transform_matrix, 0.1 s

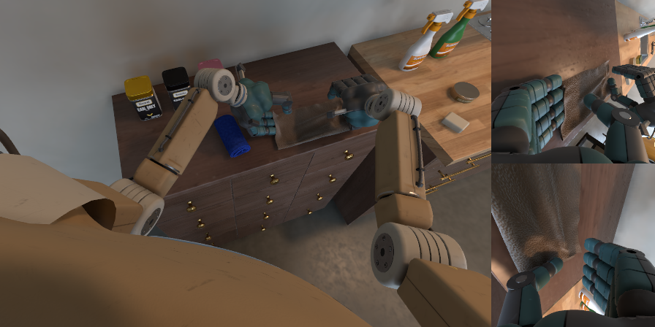R 734 -22 997, 63 33 -70, 52 49 70, 40, tips 0 -34 180, 43 32 184, 14 32 184, -14 32 184, -43 32 184. L 589 167 1002, 53 -45 -72, 33 -67 66, 41, tips 0 35 180, 43 -32 183, 14 -32 183, -14 -32 183, -43 -32 183. Camera 79 30 1613, 44 21 -87, 43 -90 0
right matrix: -0.570 0.524 0.633 0.734 0.810 0.487 0.327 -0.022 -0.137 0.699 -0.702 0.997; gripper: 0.040; thumb: 0.000 -0.034 0.180; index: 0.043 0.032 0.184; middle: 0.014 0.032 0.184; ring: -0.014 0.032 0.184; little: -0.043 0.032 0.184
left matrix: 0.782 0.335 0.525 0.589 0.589 -0.673 -0.448 0.167 0.204 0.660 -0.723 1.002; gripper: 0.041; thumb: 0.000 0.035 0.180; index: 0.043 -0.032 0.183; middle: 0.014 -0.032 0.183; ring: -0.014 -0.032 0.183; little: -0.043 -0.032 0.183

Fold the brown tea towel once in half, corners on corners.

right matrix: -0.571 0.523 0.633 0.735 0.809 0.488 0.327 -0.020 -0.138 0.698 -0.702 1.000; gripper: 0.045; thumb: 0.000 -0.039 0.181; index: 0.043 0.032 0.183; middle: 0.014 0.033 0.183; ring: -0.014 0.033 0.183; little: -0.043 0.032 0.183
left matrix: 0.783 0.334 0.525 0.588 0.588 -0.673 -0.449 0.167 0.204 0.660 -0.723 1.004; gripper: 0.043; middle: 0.014 -0.033 0.183; ring: -0.014 -0.033 0.183; little: -0.043 -0.033 0.183
